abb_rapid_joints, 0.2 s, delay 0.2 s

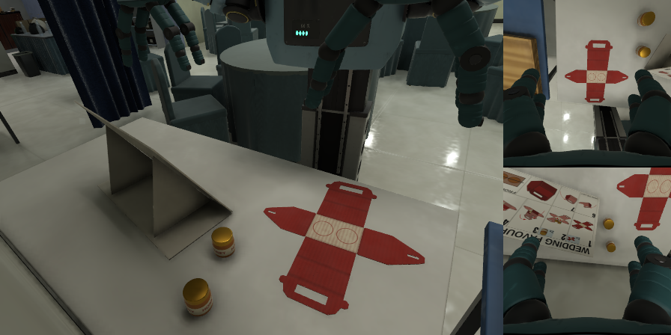R joints 123 49 -102 104 -66 98 145, 438 -193 1177, 0 0 -100, 0 100 0, 112, tips 19 -66 131, 19 66 131, -19 66 131, -19 -66 131. L joints 117 34 -100 81 -69 98 -44, 519 173 1175, 0 0 -100, 0 -100 0, 112, tips 19 66 131, 19 -66 131, -19 -66 131, -19 66 131. Torso joints 750. Base. Camera 803 185 1277, -71 -42 -56, -47 88 -7
T_ROB_R: MoveAbsJ [123.2,48.6,-101.6,104.0,-65.7,98.0,144.9], vmax, fine, tool0;
T_ROB_R: g_MoveTo 111.7;
T_ROB_R: Set_thumb [18.6,-65.8,131.2];
T_ROB_R: Set_index [18.6,65.7,131.2];
T_ROB_R: Set_middle [-18.6,65.7,131.2];
T_ROB_R: Set_ring [-18.6,-65.7,131.2];
T_ROB_L: MoveAbsJ [116.7,34.5,-100.4,80.6,-69.3,98.4,-44.3], vmax, fine, tool0;
T_ROB_L: g_MoveTo 111.7;
T_ROB_L: Set_thumb [18.6,66.1,131.0];
T_ROB_L: Set_index [18.6,-66.1,131.0];
T_ROB_L: Set_middle [-18.6,-66.1,131.0];
T_ROB_L: Set_ring [-18.6,66.1,131.0];
Set_torso [750.3];
Set_base [0.0,0.0,0.0];

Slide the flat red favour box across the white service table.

T_ROB_R: MoveAbsJ [121.8,50.3,-101.0,103.9,-64.0,95.2,146.0], vmax, fine, tool0;
T_ROB_R: g_MoveTo 98.5;
T_ROB_R: Set_thumb [18.6,-55.8,131.2];
T_ROB_R: Set_index [18.6,55.7,131.2];
T_ROB_R: Set_middle [-18.6,55.7,131.2];
T_ROB_R: Set_ring [-18.6,-55.7,131.2];
T_ROB_L: MoveAbsJ [114.7,36.4,-99.8,80.6,-67.0,96.1,-40.8], vmax, fine, tool0;
T_ROB_L: g_MoveTo 103.2;
T_ROB_L: Set_thumb [18.6,59.6,131.5];
T_ROB_L: Set_index [18.6,-60.6,131.5];
T_ROB_L: Set_middle [-18.6,-60.6,131.5];
T_ROB_L: Set_ring [-18.6,60.1,131.5];
Set_base [-0.2,-0.1,0.0];
